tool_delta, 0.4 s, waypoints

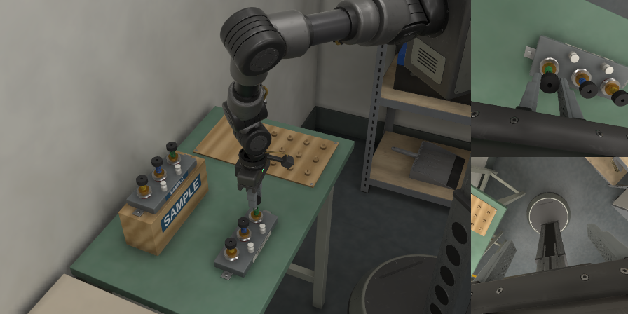R 556 647 1512, 0 100 0, 93 0 37, 110. L -3 1032 1066, 0 100 0, -36 0 -93, 26. Base. Camera 1125, -3 64 77, 100 5 0

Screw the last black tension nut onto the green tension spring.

R499500500 L500500508500500500490 B500500500
